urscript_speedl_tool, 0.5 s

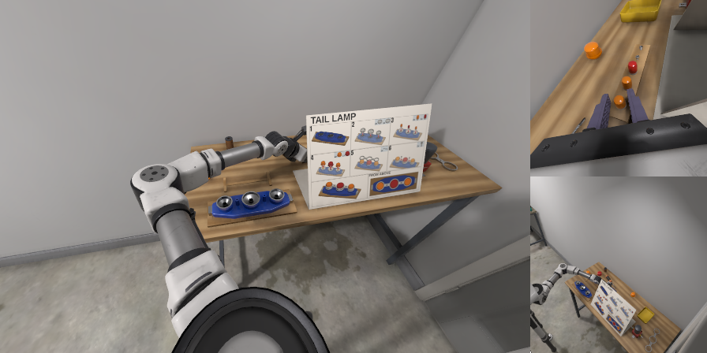R 176 500 630, 64 57 51, 62 1 -78, 30. Base. Camera 538, 0 71 70, 100 0 0

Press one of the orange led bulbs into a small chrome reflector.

speedl(in_tool([-0.001, -0.001, 0.001, 0.00, 0.00, 0.00]), a=5)
rq_move(235)
set_base([0.000, 0.000, 0.000])
